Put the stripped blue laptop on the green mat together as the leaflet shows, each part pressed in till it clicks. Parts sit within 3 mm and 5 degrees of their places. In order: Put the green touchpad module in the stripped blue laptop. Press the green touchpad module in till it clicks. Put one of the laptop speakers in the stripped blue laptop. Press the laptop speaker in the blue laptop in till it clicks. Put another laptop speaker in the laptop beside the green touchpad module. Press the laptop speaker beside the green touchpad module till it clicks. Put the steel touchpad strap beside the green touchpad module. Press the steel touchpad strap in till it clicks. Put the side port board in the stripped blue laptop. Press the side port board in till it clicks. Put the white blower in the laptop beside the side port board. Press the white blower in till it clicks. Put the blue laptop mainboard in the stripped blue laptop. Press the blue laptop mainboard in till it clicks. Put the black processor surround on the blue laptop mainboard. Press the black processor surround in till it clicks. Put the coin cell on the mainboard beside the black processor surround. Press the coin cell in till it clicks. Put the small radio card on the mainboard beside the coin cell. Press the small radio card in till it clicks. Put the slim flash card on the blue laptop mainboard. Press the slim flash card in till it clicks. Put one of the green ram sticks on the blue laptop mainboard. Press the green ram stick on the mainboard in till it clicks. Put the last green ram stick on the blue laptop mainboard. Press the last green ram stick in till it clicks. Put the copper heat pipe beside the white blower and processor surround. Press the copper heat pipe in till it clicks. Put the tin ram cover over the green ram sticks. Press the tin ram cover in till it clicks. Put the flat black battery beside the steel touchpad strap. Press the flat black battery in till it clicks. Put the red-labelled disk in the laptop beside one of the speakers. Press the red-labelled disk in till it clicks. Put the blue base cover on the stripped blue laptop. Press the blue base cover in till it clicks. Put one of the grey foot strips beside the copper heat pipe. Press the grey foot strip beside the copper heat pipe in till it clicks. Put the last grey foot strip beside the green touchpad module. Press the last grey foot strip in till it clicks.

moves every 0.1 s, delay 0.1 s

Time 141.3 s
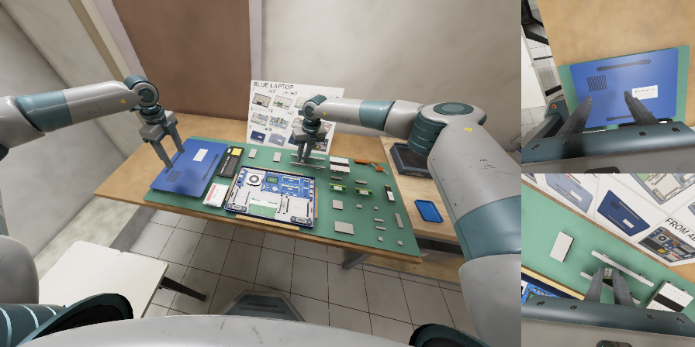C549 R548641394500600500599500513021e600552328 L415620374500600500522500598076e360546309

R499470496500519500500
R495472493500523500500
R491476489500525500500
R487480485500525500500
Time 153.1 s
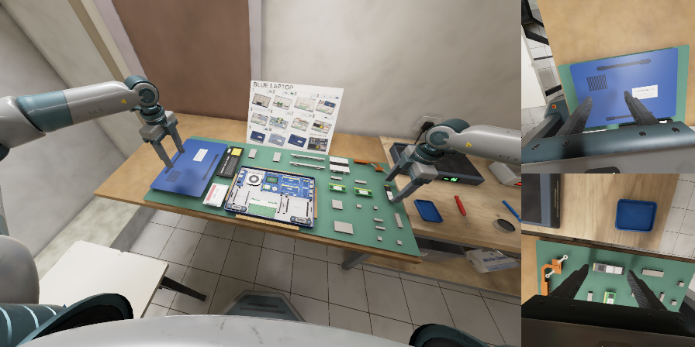C549 R628639348500600500479500402092e658544272 L415620375500600500522500598076e360546310

R500510499
hold
R499502499
hold
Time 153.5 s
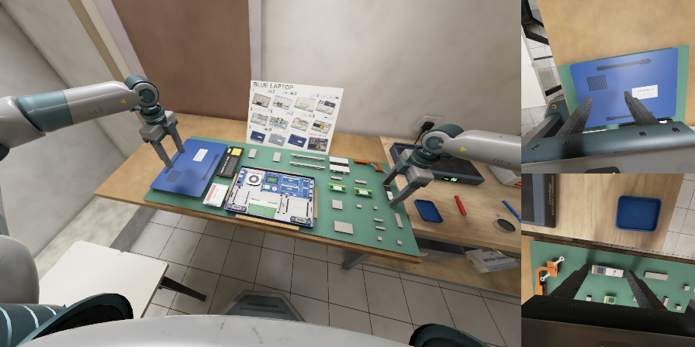C549 R628641348500600500479500402092e658545273 L415620375500600500522500598076e360546310

R499500499500500500485
R500499499
hold
hold
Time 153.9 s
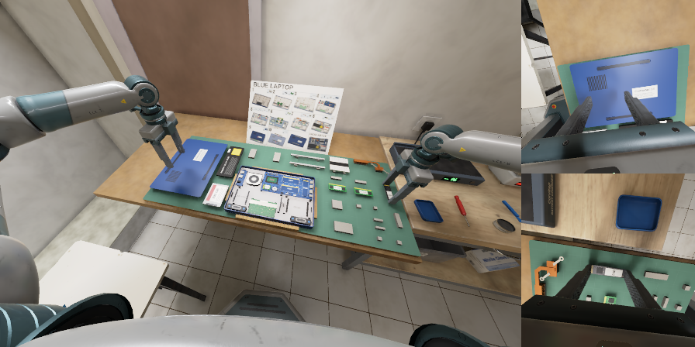C549 R628642348500600500479500402079e658546273 L415620375500600500522500598076e360546310

R500497499
R500487499500500500497
R498476499
R489465499
R477461500
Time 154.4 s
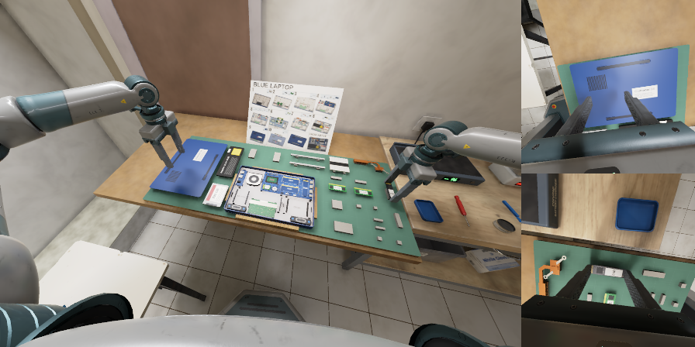C549 R627638348500600500479500402079e658545272 L415620375500600500522500598076e360546310

R459467502e492486516
R445477503e486485527
R436487503
R431494504
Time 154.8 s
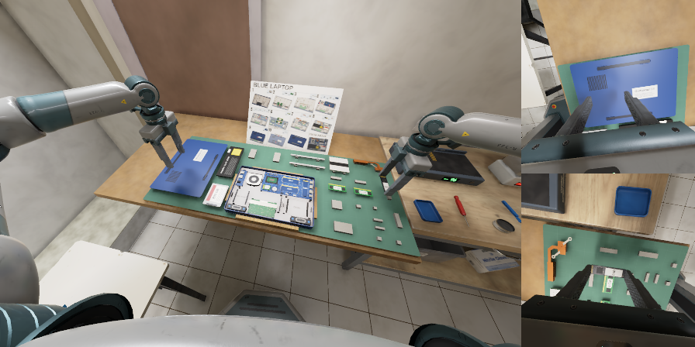C549 R612628349500600500479500402079e655540278 L415620375500600500522500598076e360546310

R430497504
R429498503
R430498503e469495544
R430499503e464495546
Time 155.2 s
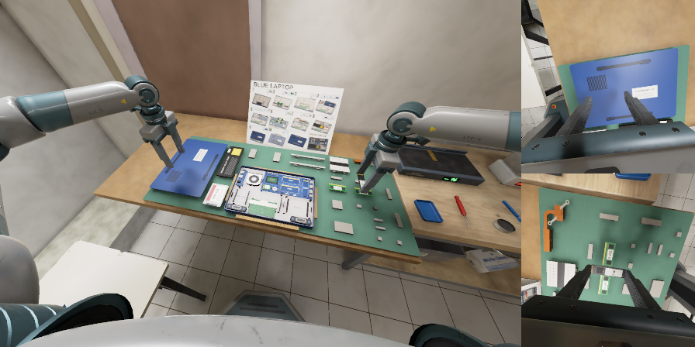C549 R589627351500600500479500402079e647538291 L415620375500600500522500598076e360546310

R430499503e461495546
R430500503e459497545
R431500503e456499544
R433502503e456501541
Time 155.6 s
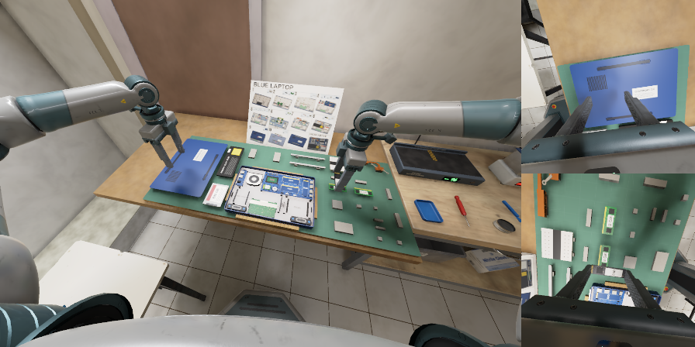C549 R567627352501600500479500402079e634536306 L415620375500600500522500598076e360546310

R439505503e457503537
R447509503
R461517502
R475522500
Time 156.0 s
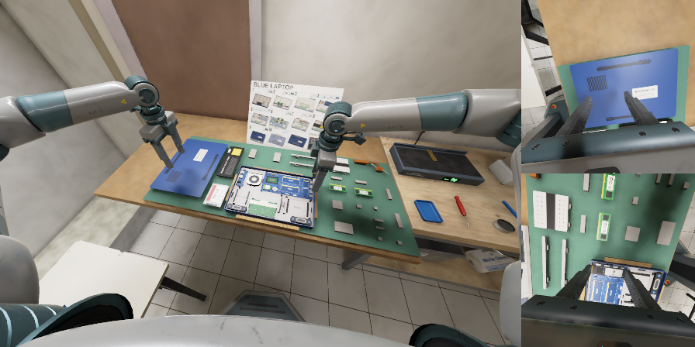C549 R550629353500600500479500402079e624537315 L415620375500600500522500598076e361546309

R487523499
R495520499
R499513499
hold
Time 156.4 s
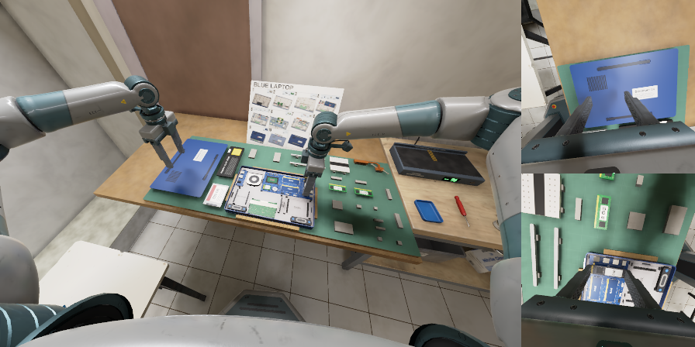C549 R545637353500600500479500402079e618542319 L415620374500600500522500598076e360546309

hold
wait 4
R502499499500501500500
hold
hold
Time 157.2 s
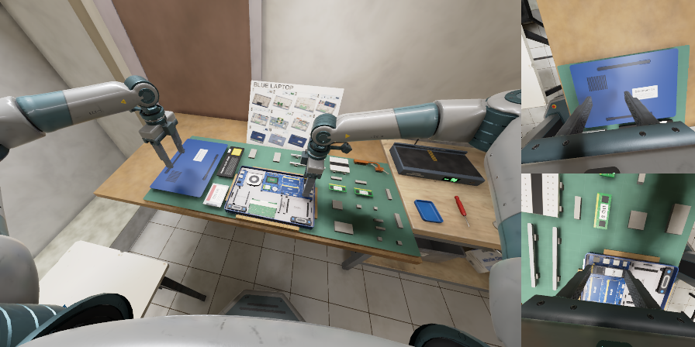C549 R545637353500600500479500402079e619542319 L415620375500600500522500598076e360546309

hold
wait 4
R499502499
R499504499
R499505499
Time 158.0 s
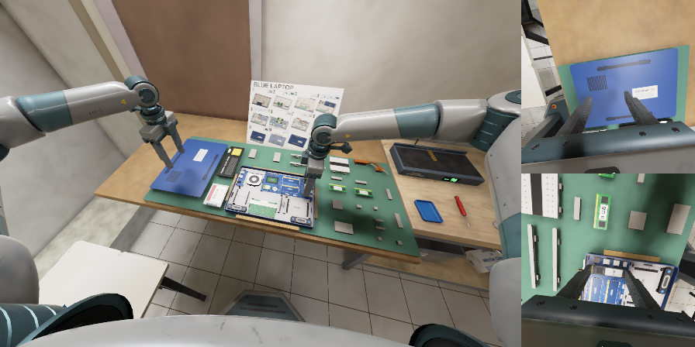C549 R545638354500600500478500402079e618543319 L415620375500600500522500598076e360546310

R499505499
hold
R500502499
hold
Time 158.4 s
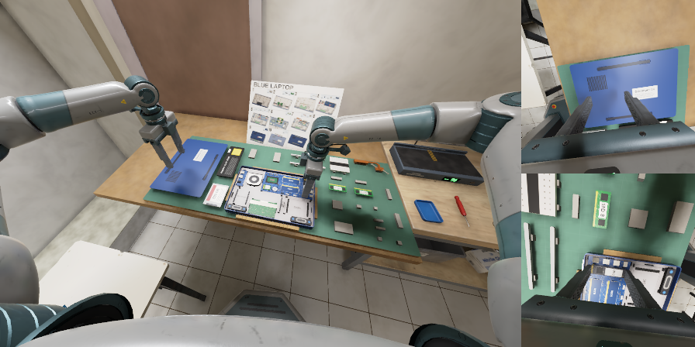C549 R545639354500600500478500402079e618544319 L415620375500600500522500598076e360546309

R501500499501500500504
hold
hold
R501497498
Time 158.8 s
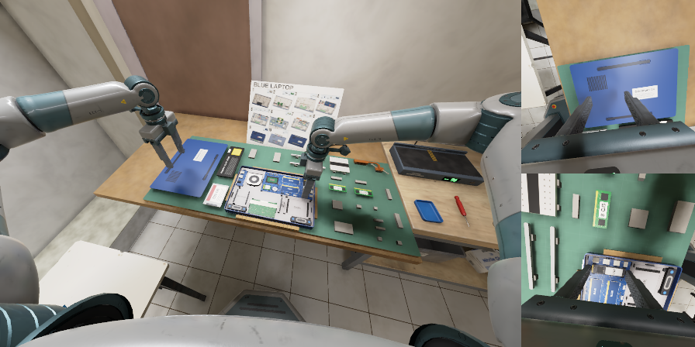C549 R545640354500600501478501402083e618544319 L415620375500600500522500598076e360546309

R501495498
R502494499
R502495499
hold
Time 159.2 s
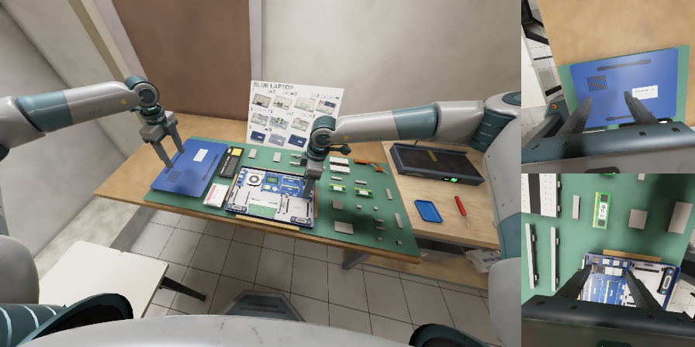C549 R545638353500600501478501402083e618543319 L415620375500600500522500598076e360546309

hold
R501499499500500500460
R501500499500500500460
R501500499500500500460
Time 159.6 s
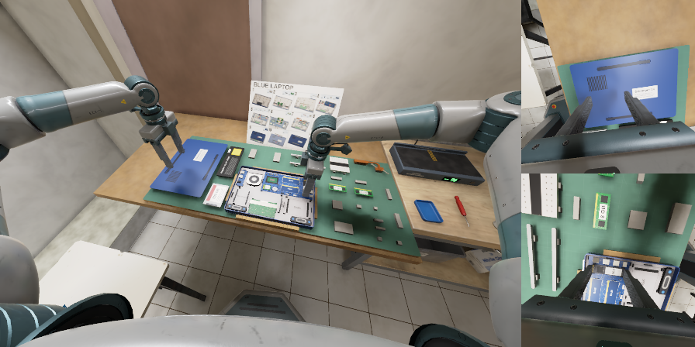C549 R545638353500600501478501402044e619543319 L415620375500600500522500598076e360546309

R501500498500500500484
hold
hold
hold
R501503499
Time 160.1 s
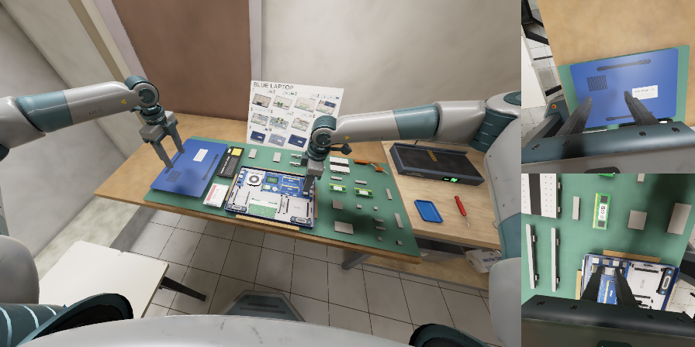C549 R546638353500600501478501402028e619543319 L415620375500600500522500598076e360546309

R501506499
R501510499
R500512499
R500516499
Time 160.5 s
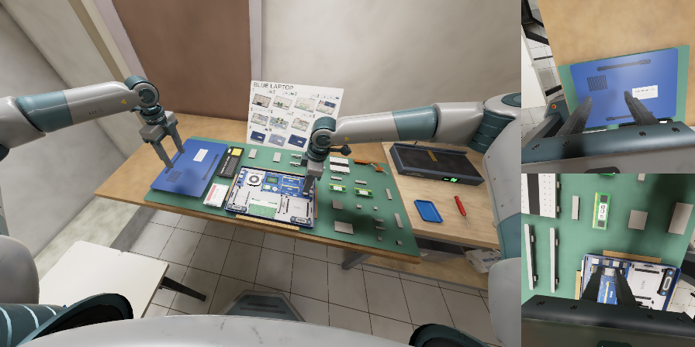C549 R546640354500600501478501402028e619544320 L415620375500600500522500598076e360546310

R501519499
R501520499
hold
hold
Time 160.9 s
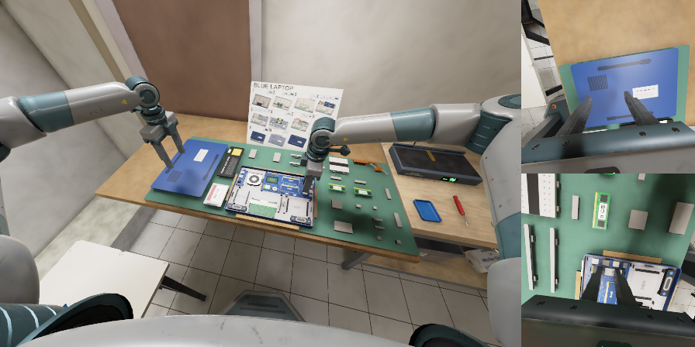C549 R546640355500600501478501402028e618545321 L415620376500600500522500598076e361547311

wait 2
R501510499500498501500e500503500
R501501499500494501500
R501494499500488500500
R501487499500481500500
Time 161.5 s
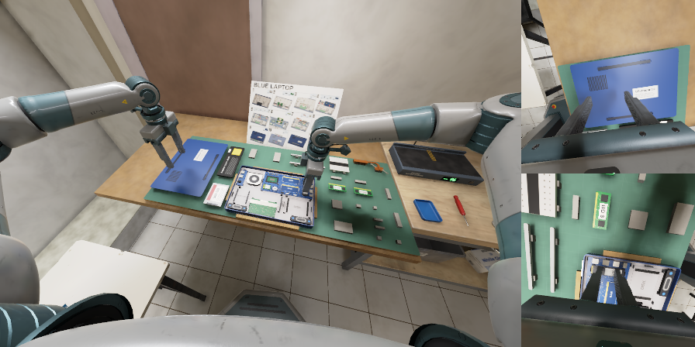C549 R546639354500600500481500402028e618543320 L415620375500600500522500598076e361546311

R502481499501477500500
R505477497501475500500
R509479497501475500500
R512481499500475500506
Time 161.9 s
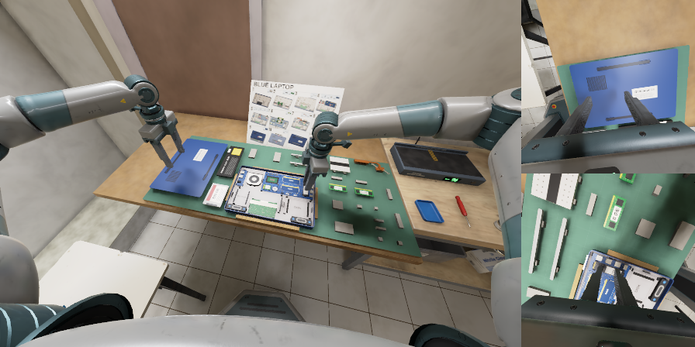C549 R546635353500600500502500400028e619540318 L415620374500600500522500598076e360546309

R515485500500475500500
R516488500499475500514e510491492
R518490500500475500500e511492491
R520491500500475500508e511495491
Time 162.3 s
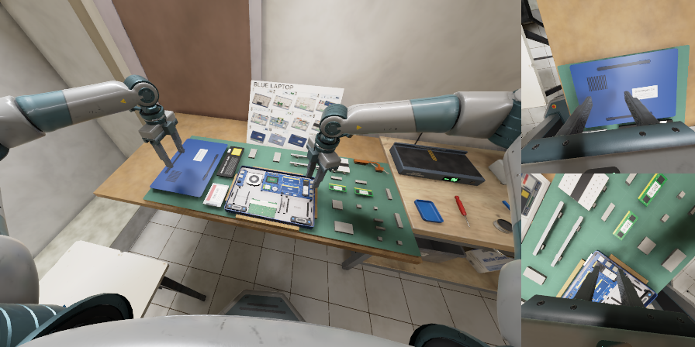C549 R551629353500600500533500406042e624537315 L415620375500600500522500598076e360546309

R520493499500475500500
R521495500500476500507
R521496500500476500500
R522497500500476500508
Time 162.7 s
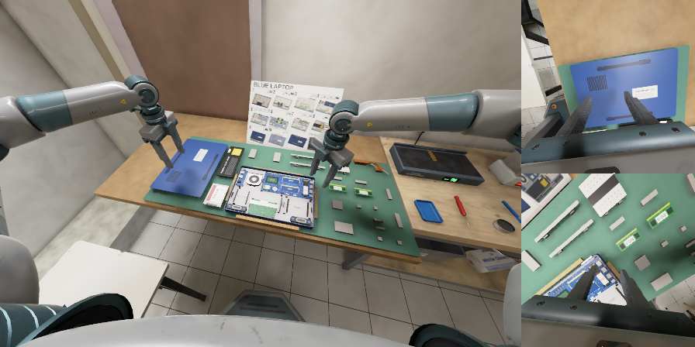C549 R557627354500600500558501419057e629536311 L415620375500600500522500598076e360546310

R522498500500475500500
R521499499500475500508
R521500499500475500500
R521500500500475499508
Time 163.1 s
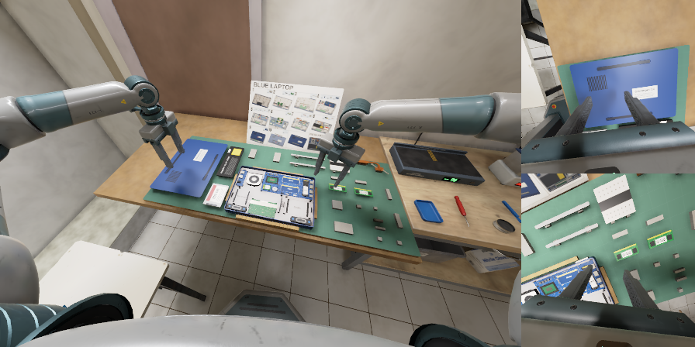C549 R564627354499600500578501438073e633537307 L415620375500600500522500598076e360546310

R521501500500475499500e510501491
R521501500500475500500e509500491
R522503500500476500500
R522505500500478500500
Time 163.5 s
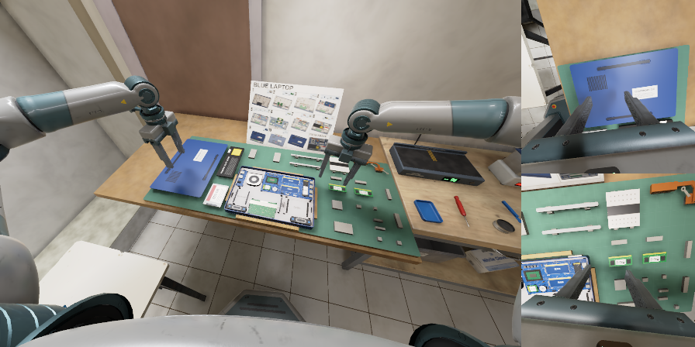C549 R571628354500600500593500462081e637538303 L415620375500600500522500598076e360546310

R521511500501484500500
R519517500
R513520499
R508518499
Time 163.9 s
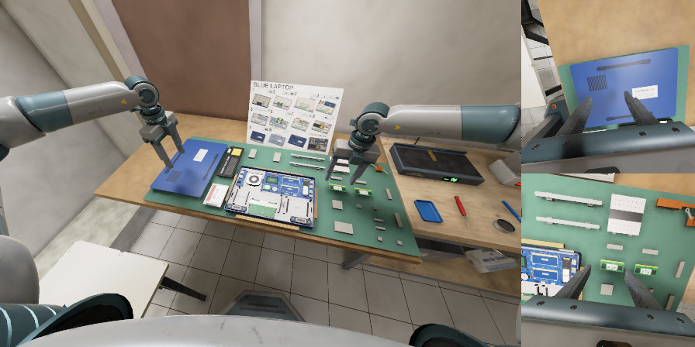C549 R577631355499600500598501479081e640540301 L415620375500600500522500598076e360546310

R503512499
hold
hold
hold
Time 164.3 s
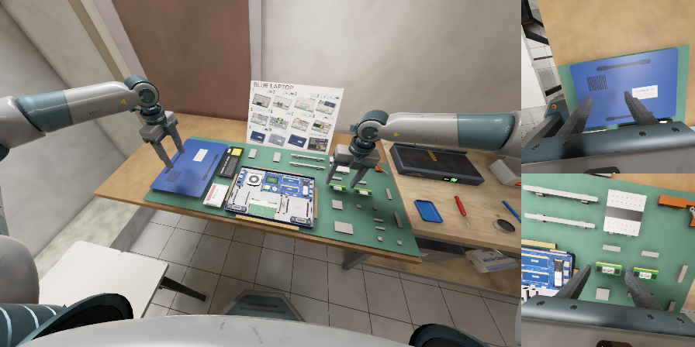C549 R578635355499600500598501479081e640542300 L415620375500600500522500598076e360546310

hold
R500507499
R500513499
R501517498
R501515498
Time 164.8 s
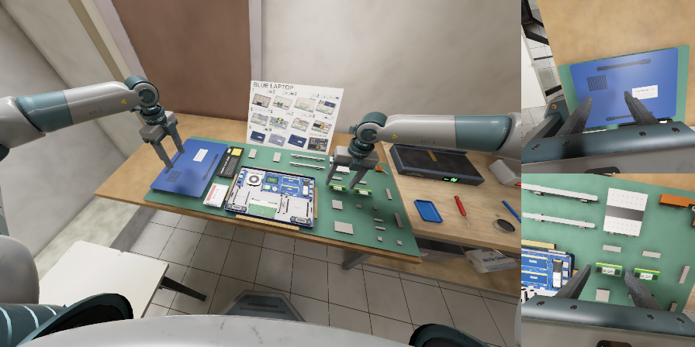C549 R578637355500600501598500479081e640543301 L415620375500600500522500598076e360546310

R501510498
R500505499500500500500
hold
hold
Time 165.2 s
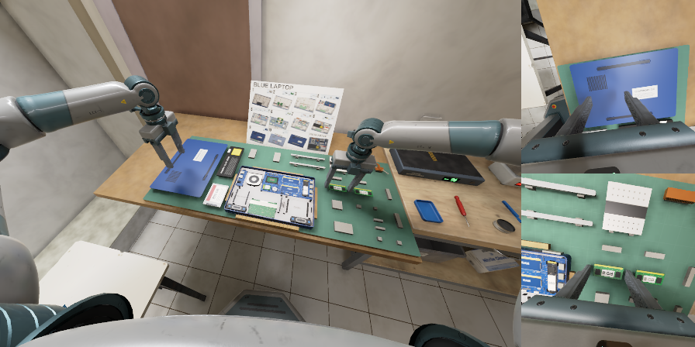C549 R579641354500600500598500479081e639545301 L415620375500600500522500598076e360546310

hold
R500500499500500500486
hold
hold
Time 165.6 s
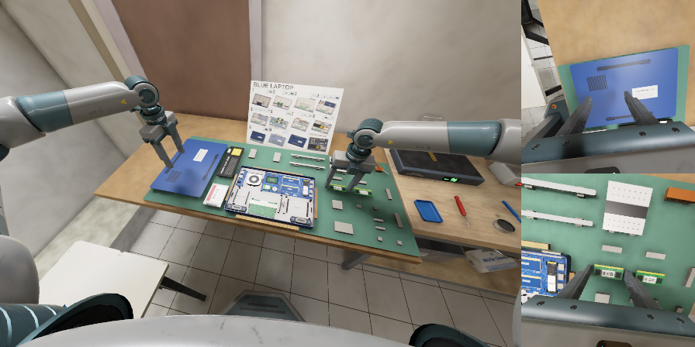C549 R578642355500600500598500479068e639545301 L415620375500600500522500598076e360546310

hold
R501493499
R501483499
R495471500e497484502
R484465502
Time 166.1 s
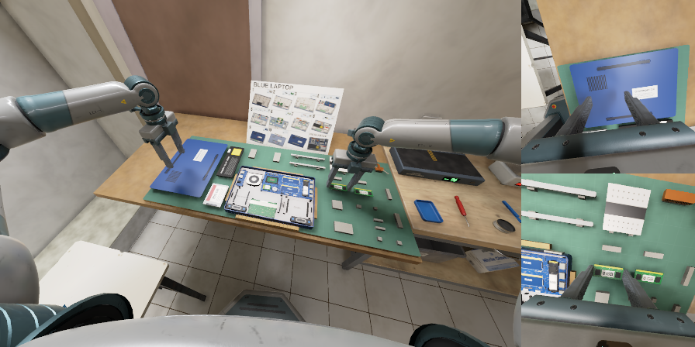C549 R578638355500600500598500479069e639543301 L415620375500600500522500598076e360546309

R469467504
R453474507
R442484509
R436491511e453496540
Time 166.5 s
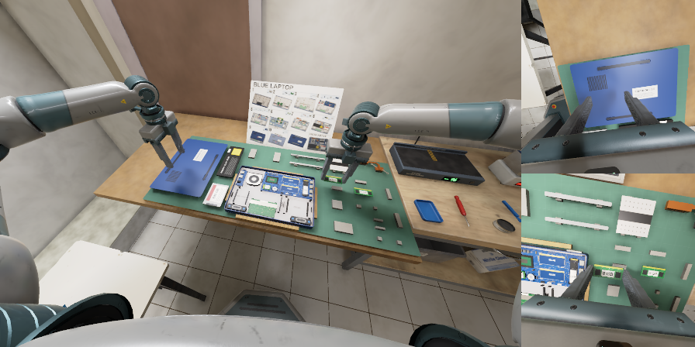C549 R566629357500600500598500479069e632538308 L415620375500600500522500598076e360546310

R434497511e450496539
R435499511
R439502509
R446506508
